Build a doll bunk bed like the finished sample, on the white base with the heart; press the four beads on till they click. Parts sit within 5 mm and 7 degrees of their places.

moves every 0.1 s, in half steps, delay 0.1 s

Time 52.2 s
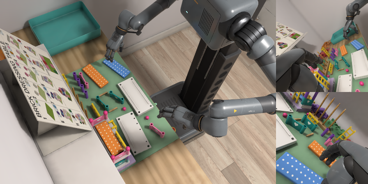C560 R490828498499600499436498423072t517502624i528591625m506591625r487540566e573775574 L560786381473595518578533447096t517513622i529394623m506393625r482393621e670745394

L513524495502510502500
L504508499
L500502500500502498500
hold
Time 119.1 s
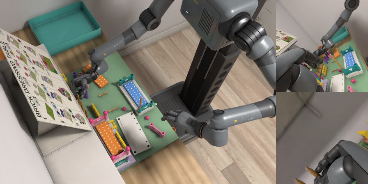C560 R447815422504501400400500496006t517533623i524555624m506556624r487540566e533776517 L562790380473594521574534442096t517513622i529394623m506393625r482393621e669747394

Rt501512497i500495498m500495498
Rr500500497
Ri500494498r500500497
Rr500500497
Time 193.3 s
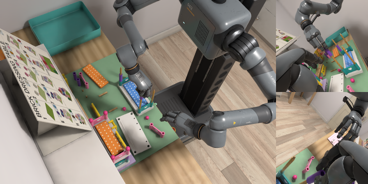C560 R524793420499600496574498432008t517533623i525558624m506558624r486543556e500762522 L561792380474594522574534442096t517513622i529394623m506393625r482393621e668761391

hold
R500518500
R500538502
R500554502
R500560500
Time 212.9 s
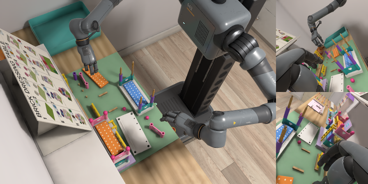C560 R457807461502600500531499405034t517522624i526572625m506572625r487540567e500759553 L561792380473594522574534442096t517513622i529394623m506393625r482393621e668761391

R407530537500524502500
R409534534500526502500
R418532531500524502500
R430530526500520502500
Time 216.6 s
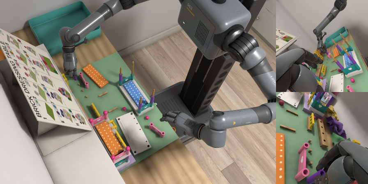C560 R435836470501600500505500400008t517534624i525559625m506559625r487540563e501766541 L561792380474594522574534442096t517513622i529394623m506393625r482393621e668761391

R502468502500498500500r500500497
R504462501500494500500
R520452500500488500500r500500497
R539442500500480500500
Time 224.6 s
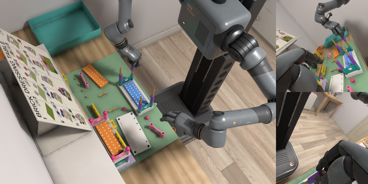C560 R513811471501600502589500454008t517534624i525559625m506558625r487542557e507762564 L561792380474594522574534442096t517513622i529394623m506393625r482393621e668761391

R500556500
R500542500
R500526500
R500512500
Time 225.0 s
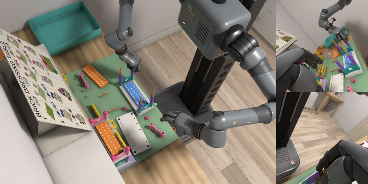C560 R513820471501600502589500454008t517534624i525559625m506558625r487542557e509766563 L561792380474594522574534442096t517513622i529394623m506393625r482393621e668761391

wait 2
Rt500506498i500497499m500498499
Rt501500500i500499500m500499500
Rt500499500i500501500m500501500
Rt500499500i500502500m500502500
Rt500498500i500503500m500503500
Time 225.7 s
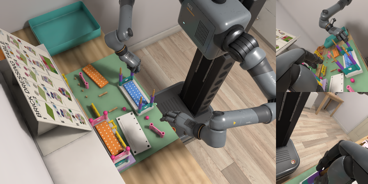C560 R513820471501600502589500454012t517532624i525560625m506560625r487542557e509766564 L561792380474594522574534442096t517513622i529394623m506393625r482393621e668761391

Rt500497500i500503500m500503500
Rt500492500i501508500m500509500r500499504
Rt500491500i501510500m500511500r500498506
Rm500508500r500498506
Rr500499506
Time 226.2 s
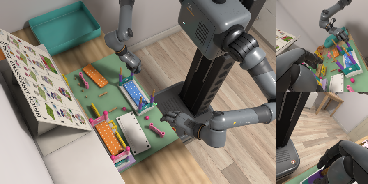C560 R513821471501600502589500454026t517525624i525568625m506568625r487541560e509766564 L561792380474594522574534442096t517513622i529394623m506393625r482393621e668761391

Rr500500504
hold
hold
Rr500500501
hold
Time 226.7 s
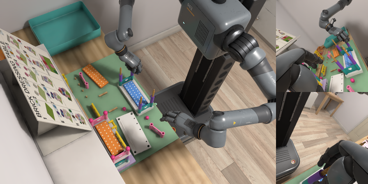C560 R513821471501600502589500454034t517521624i526572625m506572625r487540567e509766564 L561792380474594522574534442096t517513622i529394623m506393625r482393621e668761391

hold
R500486500 L488502502500494498500t500498500i500501500m500501500r500502500
R500472502 L475506507499486494500t500491503i500505502m500503501
R500462502 L461518510498478492500t500496501i500503501m500503500
R500456500 L451532512498472490500t500501500i500499500m500501500
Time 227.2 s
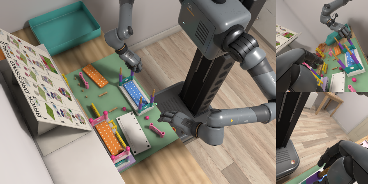C560 R513815471501600502589500454034t517521624i526572625m506572625r487540567e508764564 L557794381475595519580531449094t517507624i529397625m506395625r482395621e668760390

R498454500 L445544513498468488500t500504499
R498454500 L444550513497466486500i500499500
R496454503498506498500 L444550513500466488500
R492452510497514495500 L445552513500466488500
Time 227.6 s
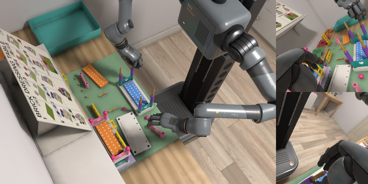C560 R513805471501600501588500452034t517521624i526572625m506572625r487540567e507761565 L545804383482597513593521470096t517511623i529396624m506395625r482395621e662757384

R479450527494522491500 L445554513500464488500
R465454542492530489500 L445554513502464487500
R455460552492534489500 L447556512504466489500
R450468557490534490500e538454568 L447558512504466489500
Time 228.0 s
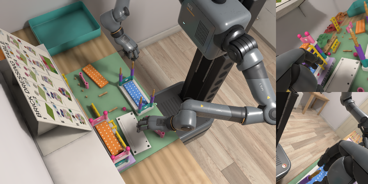C560 R508796477506600496578493438034t517521624i526572625m506572625r487540567e509756573 L535815386488599511599513492096t517511623i529396624m506395625r482395621e655764382

R447476560490534490500 L449558512504464487500
R447482562490534492500 L453558511504466487500
R445484564488534492500 L465552509504472491500
R445488564488534492500 L477542507503478493500
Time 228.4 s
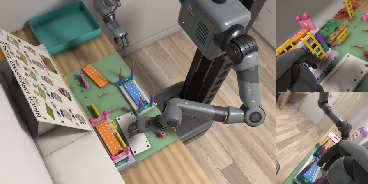C560 R496791490511598486559482421034t517521624i526572625m506572625r487540567e519747587 L525827388494599512599503517096t517511623i529396624m506395625r482395621e642779388

R447492563488534492500 L489524504501488496500
R449496561487534494500 L496508501
R451500561487532496500e544494528
R454506556489530496500
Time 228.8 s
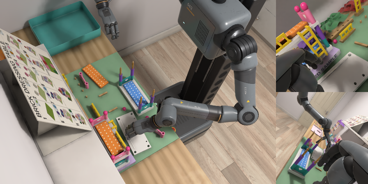C560 R484790505510595472533470411034t517521624i526572625m506572625r487540567e532742598 L522831389496599513597501524096t517511623i529396624m506395625r482395621e638784391

R464512544491524496500
R475516527493518497500
R488512513 L500502500
R496504503
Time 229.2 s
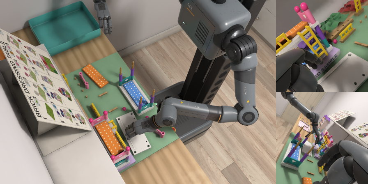C560 R478792512508594466520465409034t517521624i526572625m506572625r487540567e537745600 L522831389496599512597501524096t517511623i529396624m506395625r482395621e638784391

R500500500
hold
Lt500495501i501492497m500489498r500495499
Li501488494
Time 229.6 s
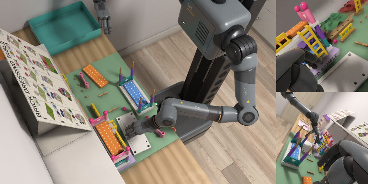C560 R478792512508594466521465408034t517521624i526572625m506572625r487540567e537745600 L523831389496599513597501524096t517510623i529394624m506393625r482394621e638784391

R500500500500502500500 Li501488495m500492499
Li501490495
R502500500500500500500 Li501491495
Li501493496
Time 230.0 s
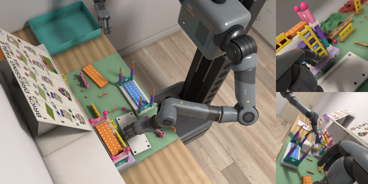C560 R478792512507594466520465408034t517521624i526572625m506572625r487540567e537745600 L523831389496599513597501524096t517506624i531380617m506385623r482390620e638784391

hold
hold
hold
hold
L493514507
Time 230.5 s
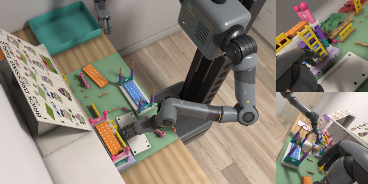C560 R478792512507594466520465408034t517521624i526572625m506572625r487540567e537745600 L522831389496599513597501524096t517506623i531376615m506385623r482390620e638784391

L487530517
L480536524500498500500
L479538527
L484536520
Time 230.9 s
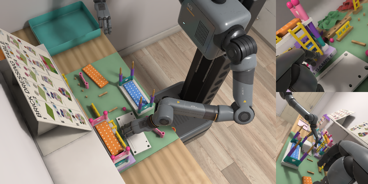C560 R478792512507594466520465408034t517521624i526572625m506572625r487540567e537745600 L519838393496599513597501525096t517506623i531376614m506385624r482390620e634788395

L492534512
L497530505500500502500
L499524504
L500514502
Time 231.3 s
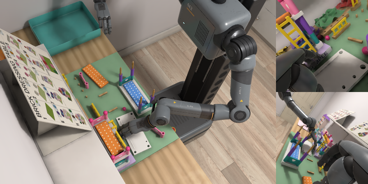C560 R478792512507594466520465408034t517521624i526572625m506572625r487540567e537745600 L517845395495599513597501525096t517506623i531376614m506385624r482390620e633791398

hold
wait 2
L500502500
L500506500
L498508500
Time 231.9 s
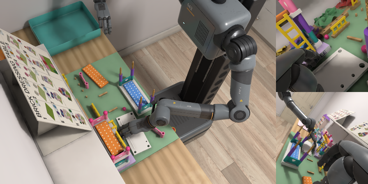C560 R478792512507594466520465408034t517521624i526572625m506572625r487540567e537745600 L518846395495599513597501525096t517506623i531376614m506385624r482390620e633791398

L498506500
L500504500
L500504500
L500504500
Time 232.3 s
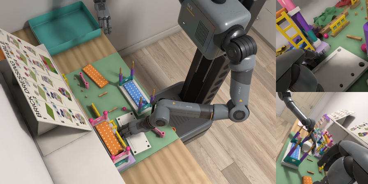C560 R478792512507594466520465408034t517521624i526572625m506572625r487540567e537745600 L517847395495599513597501525096t517506623i531376614m506385624r482390620e632791398

L500504500
hold
Lm500499499
Lt499503499
Lt498506498m500498499
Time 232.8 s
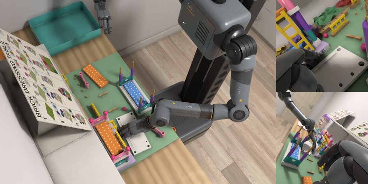C560 R478792512507594466520465408034t517521624i526572625m506572625r487540567e537745600 L517848395495599513597502525096t517506623i531376614m506385623r482390620e632791398

Lm500497499
Lt496501499m500499500r501508502
L500502498t498489502m500506501r501511503
Lm500511503r501511503
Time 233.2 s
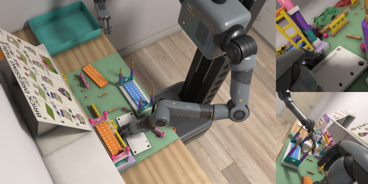C560 R478792512507594466520465408034t517521624i526572625m506572625r487540567e537745600 L517848395495599512597502525096t513508622i531376614m506386623r482396622e632791399

Lt500490502m500510502r501511502
Lr501511502
Li500498498m500505501r501511502
Lt499494501i500496497m500505501r501511502
Lm500505501
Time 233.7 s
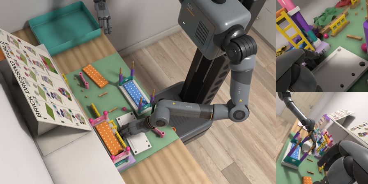C560 R478792512507594466520465408034t517521624i526572625m506572625r487540567e537745600 L517847395495599512597502525096t514504623i531377615m506393625r483400623e632791398

Lt498493501m500505501r501511501
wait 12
Lt507505500m500490498r499494499
Lt511503500m500489497r499492499
Lt512501501m500489497r499491498
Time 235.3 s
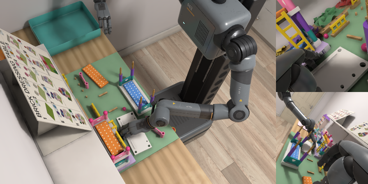C560 R478792512507594466520465408034t517521624i526572625m506572625r487540567e537745600 L517848395495599512597502525096t516507623i531376614m506390625r483400623e633791399

Lt503501500m500494499r499491497
Lt494501499i500496497m500499501r499492498
Lt488504498m500501502r500498500
Lt490503498i500497498m500504502r500502501
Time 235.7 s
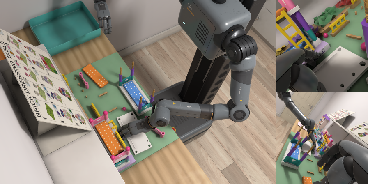C560 R478792512507594466520465408034t517521624i526572625m506572625r487540567e537745600 L518848395495599512597502525096t520509623i531375613m506383624r482389620e633791399

Lt494503498i500496497m500504501r500505502
Lt497503499m500504501r500503501
Lt498502499m500503500r500501501
L500502500t499498501i500496497
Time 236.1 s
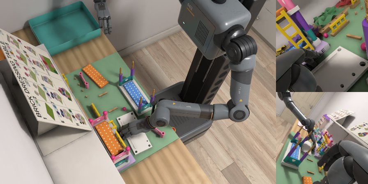C560 R478792512507594466520465408034t517521624i526572625m506572625r487540567e537745600 L517848395495599512597502525096t512513621i531374613m506385624r482392622e632791399

Lt500495501m500502499
Lt500494502m500503500
Lt500494502i500503502m500502500r500499499
L500498500t500494502i499505504m500500501
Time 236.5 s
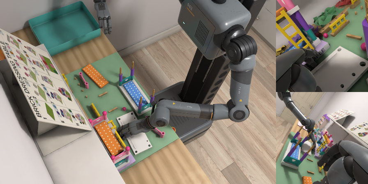C560 R478792512507594466520465408034t517521624i526572625m506572625r487540567e537745600 L517848395495599512597502525096t511510622i532370610m506387624r482392622e632791399

L502496502502498500500t500498501m500499501r500499499
L504494501t499504499i500504503
L504494501500498500500t499507497i500502501m500499500r500501500
Lt500500499m500499499r500501500
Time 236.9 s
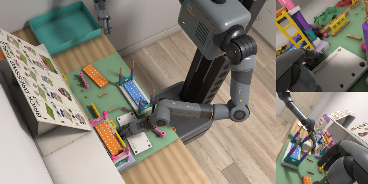C560 R478792512507594466520465408034t517521624i526572625m506572625r487540567e537745600 L518847395495599513597501526096t511509622i531376614m506386625r482391621e633791399

Lt501496501i500499499r500499500
Lt501495502i500496497m500499499r500498499
L500500500t501496501
Lt500498501
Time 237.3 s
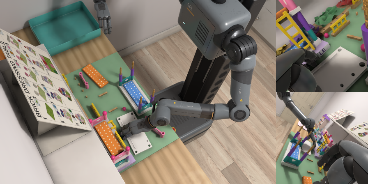C560 R478792512507594466520465408034t517521624i526572625m506572625r487540567e537745600 L518847395495599513596501526096t511507623i531379616m506385624r482391621e633791399

L500500502t500499500
hold
L500502500
L500504500
L500506500
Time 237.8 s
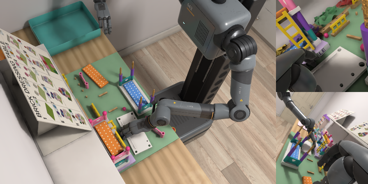C560 R478792512507594466520465408034t517521624i526572625m506572625r487540567e537745600 L518847395495599513596501526096t511505623i531379616m506385623r482390620e633791399

L500506500
hold
Lt500501500
Lt499503499
Lt499506498
hold
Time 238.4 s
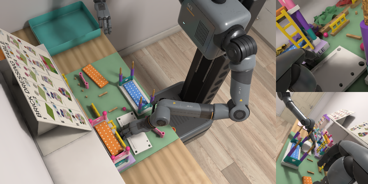C560 R478792512507594466520465408034t517521624i526572625m506572625r487540567e537745600 L518848395495599513596501526096t511506623i531379616m506385623r482390620e633791399

L502502500t500503499m500509502r500505501
Lt501494501m500512502r501511503
Lt502486503r501511503
Lm500508502r501511502
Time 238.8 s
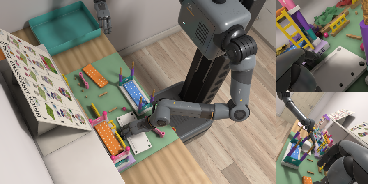C560 R478792512507594466520465408034t517521624i526572625m506572625r487540567e537745600 L518848395495599513596502526096t511505623i531379616m506392624r482397622e633791399

Lr501511502
Lr501511502
Lt501491502r501511502
Lt501487502
Lt502483502
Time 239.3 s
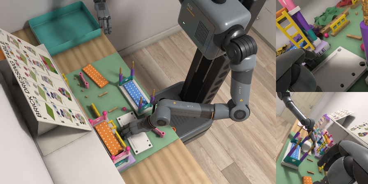C560 R478792512507594466520465408034t517521624i526572625m506572625r487540567e537745600 L518847395495599512597502526096t513503624i531378616m506393625r483400623e633791399

Lr501511501
Lt501485502
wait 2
L500486500
L500466500500500500500
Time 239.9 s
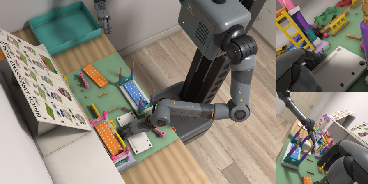C560 R478792512507594466520465408034t517521624i526572625m506572625r487540567e537745600 L518847395495599513597501526096t513502624i531378616m506392625r483399623e633791399

L498442498
L500430500500498500500
L499414504
L499402506500498500500
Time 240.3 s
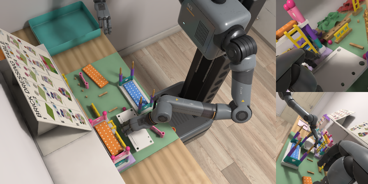C560 R478792512507594466520465408034t517521624i526572625m506572625r487540567e537745600 L518835395495599513596502527096t515502624i531378616m506393625r483400623e634790397

L500396508500496500500
L498396513
L500396520500498500500
L500400529500498498500
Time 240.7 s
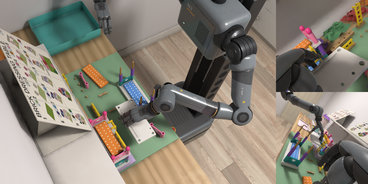C560 R478792512507594466520465408034t517521624i526572625m506572625r487540567e537745600 L518810398494599512596502529096t515502624i531378616m506393625r483400623e631786391

L500406541500496498500
L499416555
L500432569502498500500
L501450579
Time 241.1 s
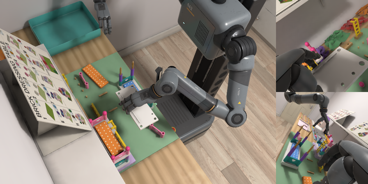C560 R478792512507594466520465408034t517521624i526572625m506572625r487540567e537745600 L518792409495599512595501531096t515502624i531378616m506393625r483400623e622786389

L502470593500498500500
L502486602500498500500
L502500604500498500500
L502512602500498500500
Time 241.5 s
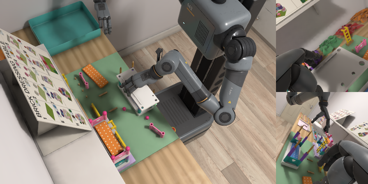C560 R478792512507594466520465408034t517521624i526572625m506572625r487540567e537745600 L519787427494599512594502533096t515502624i531378616m506393625r483400623e614787392

L502522591502498500500
L503528575e474510524
L502530551
L502530528500500500500
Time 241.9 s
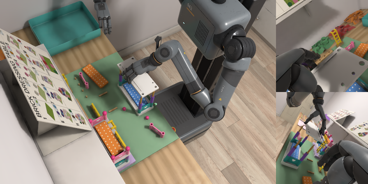C560 R478792512507594466520465408034t517521624i526572625m506572625r487540567e537745600 L519793447494599512594501534096t515502624i531378615m506393625r483400623e606791398

L500520512
L501506504
hold
hold
hold
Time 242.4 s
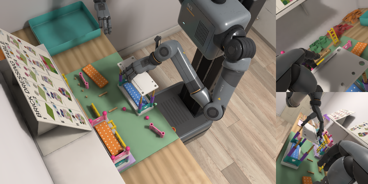C560 R478792512507594466520465408034t517521624i526572625m506572625r487540567e537745600 L519796448494599512594501535096t515502624i531378615m506393625r483400623e606791399

L502504498
L502508498502502500500
L502512498502504502500
L499512496502504502500
L501510496502504502500
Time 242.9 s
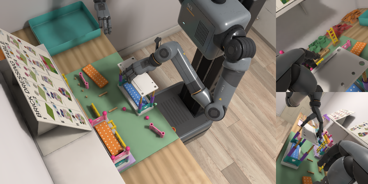C560 R478792512507594466520465408034t517521624i526572625m506572625r487540567e537745600 L519798448494599514594501533096t515502624i531378615m506393625r483400623e609791398

L500508498
L500508500
L500510500
L502510500
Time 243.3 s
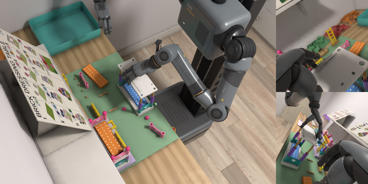C560 R478792512507594466520465408034t517521624i526572625m506572625r487540567e537745600 L519799448493599515595502531096t515502624i531378615m506393625r483400623e611792398

L504506497
L505504495
L504502497
L503500504
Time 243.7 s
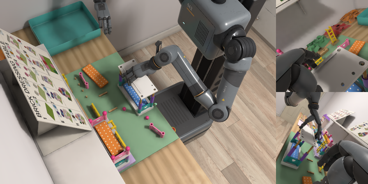C560 R478792512507594466520465408034t517521624i526572625m506572625r487540567e537745600 L520801447494599515595501532096t515502624i531378615m506393625r483400623e613792398

L501500506
L497500505
L494500501
L493500497
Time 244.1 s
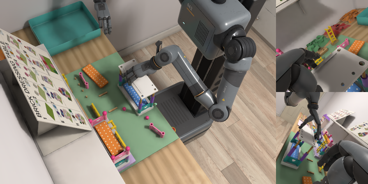C560 R478792512507594466520465408034t517521624i526572625m506572625r487540567e537745600 L519801448494599515595502532096t515502624i531378615m506393625r483400623e612792398

L495502495
L501502494
hold
L504500501
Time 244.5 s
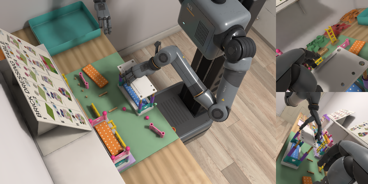C560 R478792512507594466520465408034t517521624i526572625m506572625r487540567e537745600 L519802447494599515595502532096t515502624i531377615m506393625r483400623e612792398

L503504504
L502508502
L500510500
L500510500
